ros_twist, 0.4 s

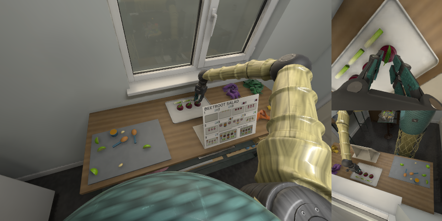R 825 -497 70, -1 0 -100, -85 -52 0, 28. Base. Head -15 48. Camera 127 -22 816, 65 -17 -74, -26 -97 0

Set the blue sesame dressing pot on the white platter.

twist: {linear: {x: -0.021, y: 0.120, z: 0.048}, angular: {x: 0.00, y: 0.00, z: 0.00}}
gripper: {position: 0.048}
cmd_vel: {linear: {x: 0.000, y: 0.000}, angular: {z: 0.000}}
head: {pan: 0.00, tilt: 0.00}
